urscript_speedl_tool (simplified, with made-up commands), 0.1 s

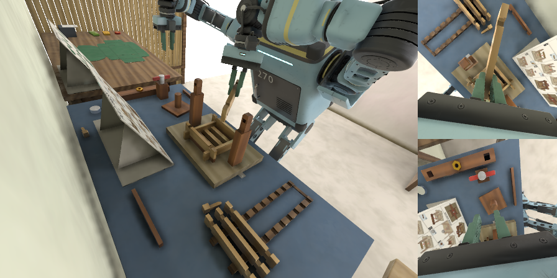R -159 269 938, -1 100 -1, 81 1 59, 28. L 107 262 539, -9 95 -30, -96 0 29, 11. Base. Camera 567, 7 65 76, 99 -11 0

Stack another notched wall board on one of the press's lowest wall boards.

right: speedl(in_tool([0.000, 0.000, 0.000, 0.00, 0.00, 0.00]), a=5)
right: rq_move(191)
left: speedl(in_tool([-0.078, 0.072, -0.029, -0.19, 0.01, 0.65]), a=5)
left: rq_move(254)
set_base([0.000, 0.000, 0.00])
